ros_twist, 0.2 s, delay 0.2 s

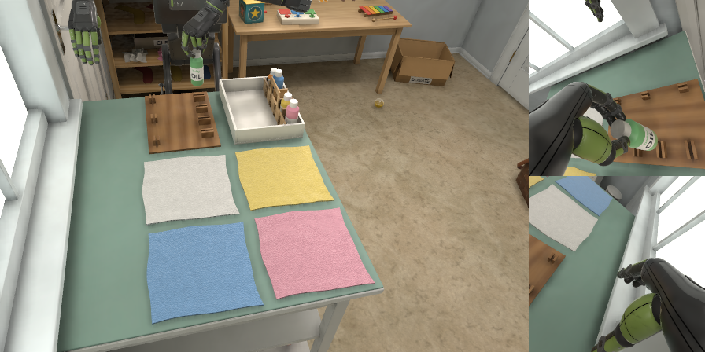R 500 -298 1062, 0 0 -100, 100 0 0, 96, tips 15 -12 123, 21 106 124, 4 106 125, -13 107 122, -28 104 102. L 475 -4 1037, 0 0 -100, -47 88 0, 19, tips 15 -30 124, 24 -64 125, 7 -65 125, -10 -43 56, -22 -42 51. Base. Camera 1691 -54 1682, -69 18 -70, 18 98 7

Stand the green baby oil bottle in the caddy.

right_twist: {linear: {x: 0.000, y: 0.000, z: 0.000}, angular: {x: 0.00, y: 0.00, z: 0.00}}
right_gripper: {position: 0.096}
right_thumb: {thumb_x: 0.000, thumb_y: 0.000, thumb_z: 0.000}
right_index: {index_x: 0.000, index_y: 0.000, index_z: 0.000}
right_middle: {middle_x: 0.000, middle_y: 0.000, middle_z: 0.000}
right_ring: {ring_x: 0.000, ring_y: 0.000, ring_z: 0.000}
right_little: {little_x: 0.000, little_y: 0.000, little_z: 0.000}
left_twist: {linear: {x: 0.019, y: 0.120, z: 0.013}, angular: {x: 0.03, y: 0.01, z: 0.60}}
left_gripper: {position: 0.004}
left_thumb: {thumb_x: 0.000, thumb_y: 0.000, thumb_z: 0.000}
left_index: {index_x: 0.000, index_y: 0.000, index_z: 0.000}
left_middle: {middle_x: 0.000, middle_y: 0.000, middle_z: 0.000}
left_ring: {ring_x: 0.000, ring_y: 0.000, ring_z: 0.000}
left_little: {little_x: 0.000, little_y: 0.000, little_z: 0.000}
cmd_vel: {linear: {x: 0.000, y: 0.000}, angular: {z: 0.00}}
